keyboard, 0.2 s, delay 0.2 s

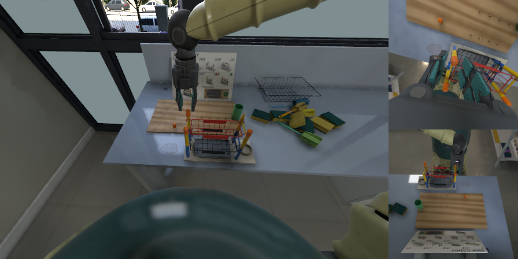R -29 322 408, -2 100 0, 100 2 -5, 37. Camera 576, 0 76 65, 100 0 0

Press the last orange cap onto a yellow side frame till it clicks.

> a16 f9 w17 z7
